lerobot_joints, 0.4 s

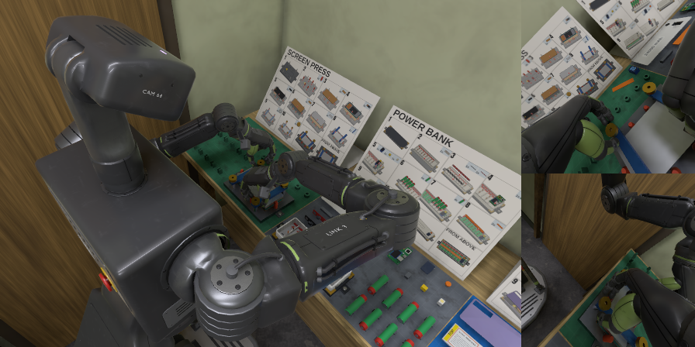R joints 84 16 -108 97 100 -37 -29, 372 83 68, 0 0 -100, -18 98 0, 32, tips 15 23 124, 24 70 125, 6 70 125, -10 40 66, -22 39 59. L joints 24 32 -24 110 33 -80 13, 495 190 67, -1 0 -100, -94 34 0, 31, tips 15 -24 124, 24 -70 125, 6 -70 125, -10 -40 66, -22 -39 59. Torso joints 457. Base. Camera -83 -402 862, 49 50 -72, 72 -69 1
{"right_j1.pos": 84.5, "right_j2.pos": 16.4, "right_j3.pos": -107.9, "right_j4.pos": 96.8, "right_j5.pos": 99.8, "right_j6.pos": -36.9, "right_j7.pos": -28.6, "right_grip.pos": 33, "right_thumb_x.pos": 14.9, "right_thumb_y.pos": 23.2, "right_thumb_z.pos": 124.4, "right_index_x.pos": 23.9, "right_index_y.pos": 70.2, "right_index_z.pos": 125.4, "right_middle_x.pos": 6.1, "right_middle_y.pos": 70.3, "right_middle_z.pos": 125.1, "right_ring_x.pos": -9.8, "right_ring_y.pos": 40.0, "right_ring_z.pos": 65.7, "right_little_x.pos": -21.5, "right_little_y.pos": 38.8, "right_little_z.pos": 59.1, "left_j1.pos": 23.8, "left_j2.pos": 31.7, "left_j3.pos": -23.9, "left_j4.pos": 109.9, "left_j5.pos": 33.5, "left_j6.pos": -79.5, "left_j7.pos": 12.8, "left_grip.pos": 33, "left_thumb_x.pos": 14.8, "left_thumb_y.pos": -23.6, "left_thumb_z.pos": 124.4, "left_index_x.pos": 23.8, "left_index_y.pos": -70.1, "left_index_z.pos": 125.4, "left_middle_x.pos": 6.3, "left_middle_y.pos": -70.0, "left_middle_z.pos": 125.2, "left_ring_x.pos": -9.7, "left_ring_y.pos": -40.0, "left_ring_z.pos": 66.0, "left_little_x.pos": -21.6, "left_little_y.pos": -39.0, "left_little_z.pos": 59.2, "t1.pos": 456.9, "forward.pos": 0.0, "left.pos": 0.0, "turn_left.pos": 0.0}

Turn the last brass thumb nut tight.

{"right_j1.pos": 84.2, "right_j2.pos": 16.3, "right_j3.pos": -107.9, "right_j4.pos": 96.6, "right_j5.pos": 99.7, "right_j6.pos": -36.9, "right_j7.pos": -28.7, "right_grip.pos": 19, "right_thumb_x.pos": 14.9, "right_thumb_y.pos": 29.2, "right_thumb_z.pos": 124.4, "right_index_x.pos": 23.8, "right_index_y.pos": 64.2, "right_index_z.pos": 125.4, "right_middle_x.pos": 6.1, "right_middle_y.pos": 64.0, "right_middle_z.pos": 125.1, "right_ring_x.pos": -9.8, "right_ring_y.pos": 40.4, "right_ring_z.pos": 65.6, "right_little_x.pos": -21.0, "right_little_y.pos": 38.8, "right_little_z.pos": 58.8, "left_j1.pos": 23.7, "left_j2.pos": 31.6, "left_j3.pos": -24.2, "left_j4.pos": 110.0, "left_j5.pos": 32.8, "left_j6.pos": -79.5, "left_j7.pos": 12.9, "left_grip.pos": 21, "left_thumb_x.pos": 14.9, "left_thumb_y.pos": -29.6, "left_thumb_z.pos": 124.4, "left_index_x.pos": 23.8, "left_index_y.pos": -64.2, "left_index_z.pos": 125.5, "left_middle_x.pos": 6.3, "left_middle_y.pos": -63.9, "left_middle_z.pos": 125.2, "left_ring_x.pos": -9.8, "left_ring_y.pos": -40.3, "left_ring_z.pos": 65.8, "left_little_x.pos": -21.3, "left_little_y.pos": -39.0, "left_little_z.pos": 58.9, "t1.pos": 456.9, "forward.pos": 0.1, "left.pos": 0.1, "turn_left.pos": 0.0}
